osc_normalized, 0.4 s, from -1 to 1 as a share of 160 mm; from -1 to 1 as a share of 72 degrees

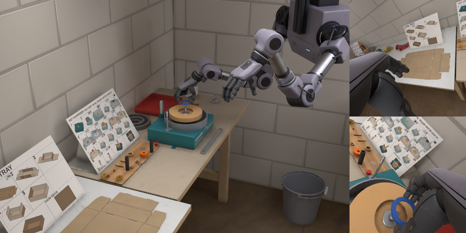R 566 -295 197, 0 0 -100, 96 -29 0, 51, tips 15 13 124, 23 78 125, 5 79 125, -11 41 64, -27 38 58. L 593 425 527, 0 0 -100, -100 0 0, 96, tips 15 12 123, 26 -105 124, 5 -106 125, -16 -106 122, -40 -102 103. Base. Camera 1286 1890 1202, -26 -86 -43, -96 29 -1

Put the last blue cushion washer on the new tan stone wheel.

[0.005, 0.013, -0.185, 0.002, 0.002, 0.003, -0.03, 0.000, 0.000, 0.000, 0.000, 0.000, 0.000, 0.000, 0.000, 0.000, 0.000, 0.000, 0.000, 0.000, 0.000, 0.000, 0.000, 0.000, 0.000, 0.000, 0.000, 0.000, -1.00, 0.000, 0.000, 0.000, 0.000, 0.000, 0.000, 0.000, 0.000, 0.000, 0.000, 0.000, 0.000, 0.000, 0.000, 0.000, 0.000, 0.000, 0.000]
